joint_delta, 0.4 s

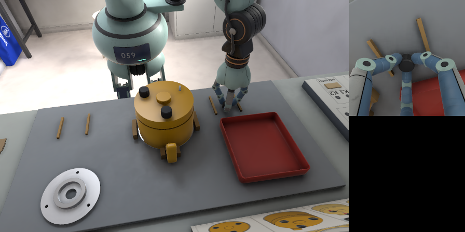R joints -32 41 97 -7 35 0, 427 283 32, 1 0 -100, 79 61 1, 20, tips 0 -17 146, 15 8 146, -17 9 145. Torso joints 273. Base. Camera 881 52 518, -66 9 -74, 16 99 -2

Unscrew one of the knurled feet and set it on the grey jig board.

R500504498500498501486t501508496i492492496m504497498 B500500500
